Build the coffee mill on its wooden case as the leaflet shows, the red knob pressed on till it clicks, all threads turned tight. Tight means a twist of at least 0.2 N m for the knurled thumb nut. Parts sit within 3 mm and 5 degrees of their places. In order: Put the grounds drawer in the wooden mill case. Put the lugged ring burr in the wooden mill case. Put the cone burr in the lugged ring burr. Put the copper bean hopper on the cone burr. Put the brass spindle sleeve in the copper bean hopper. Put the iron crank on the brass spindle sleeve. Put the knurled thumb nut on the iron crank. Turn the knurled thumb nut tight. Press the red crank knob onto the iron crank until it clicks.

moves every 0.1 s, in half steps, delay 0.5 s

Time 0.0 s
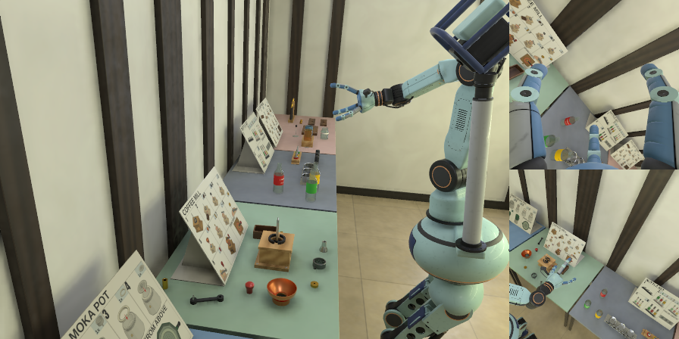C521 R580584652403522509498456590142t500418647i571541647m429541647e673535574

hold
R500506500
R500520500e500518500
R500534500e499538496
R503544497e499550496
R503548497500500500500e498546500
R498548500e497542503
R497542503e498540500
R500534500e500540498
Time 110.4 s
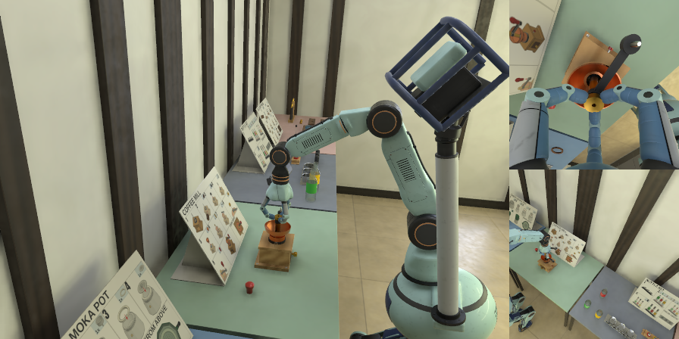C521 R521673570499600500599500487020t500482630i515510631m485510631e596572547

R500500500500408500500t500498500
R500500500500394500500i501500500
R500500500500392502500
R500500500500390502500t500499501i502500501m499500501
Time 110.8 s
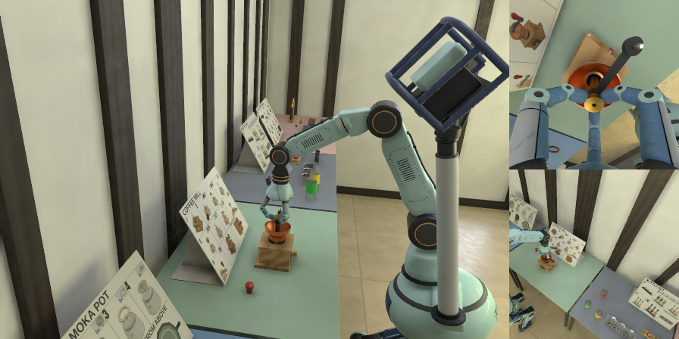C521 R521673570500600500600500496023t500480631i516511632m483510632e596572547

R500500500500388500500
R500500500500390500500t500499501m499500501
R500500500500392500500i501501501m499500501
R500500500500390502500m499500501
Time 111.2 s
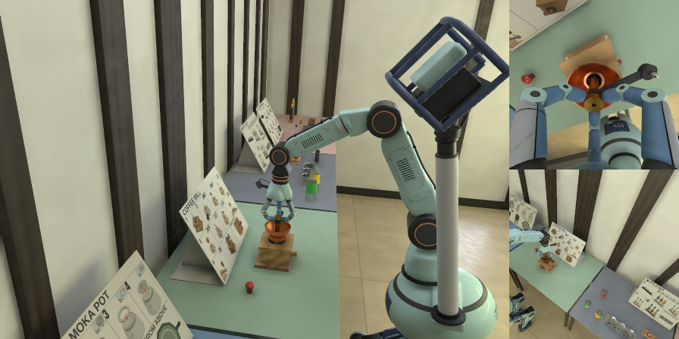C521 R521673570500600500586500551027t500478631i518512631m482512631e596572547

R500500500500390502500i501500501
R500500500500390500500i501500500
R500500500500390500500
R500500500500390500500
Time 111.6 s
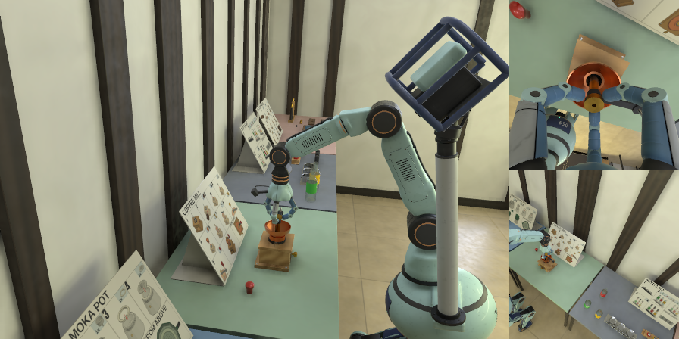C521 R521673570500600500520500598029t500477632i519511632m481512632e596572547

R500498500500388500500
R500498500500390500500
R500500500500390502500
R500500500500388502500
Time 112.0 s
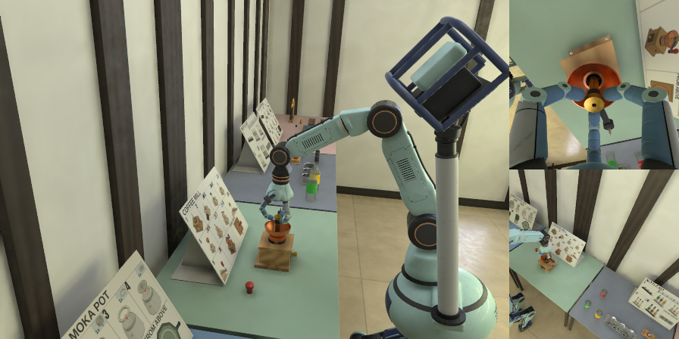C521 R521673570499600500434500575031t500477632i520512633m480512633e596572547

R500500500500390500500
R498500500500390500500
R498500500500390502500
R500500500500390502500
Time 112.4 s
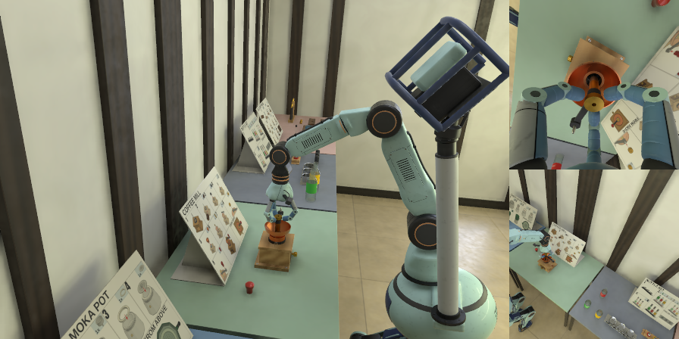C521 R521673570500600499400500501031t500477632i521512632m480512633e596572547

R502500500502390500500
R500500500502390500500
R500500500500388502500
R500500500500388502500
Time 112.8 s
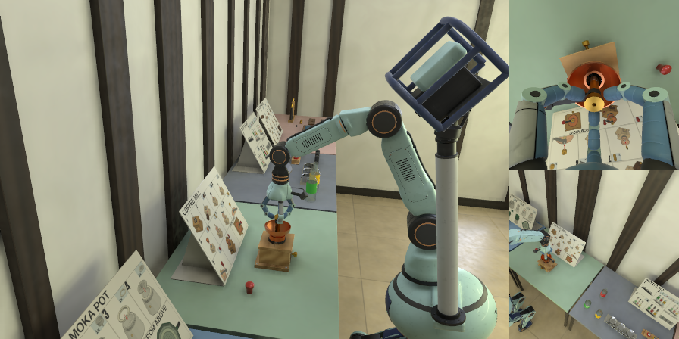C521 R521673570500600499432499427031t500477632i521512632m480512633e596572547

R500500500500390500500
R500500500500390500500
R500500500500398500500
R500500500500434502500
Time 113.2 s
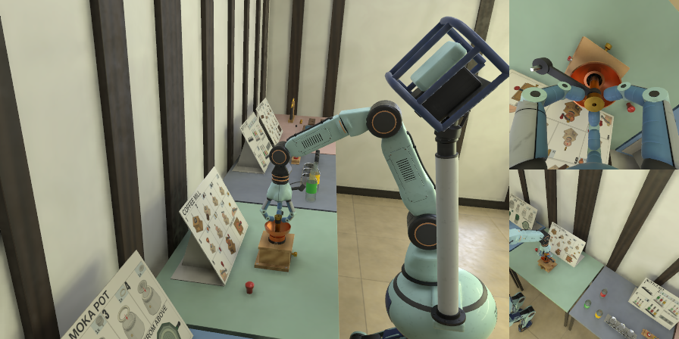C521 R521673570500600500508500400031t500477632i521512632m480512633e596572547

hold
R500500500500498500500
hold
Rt500505500i496498500m504497500
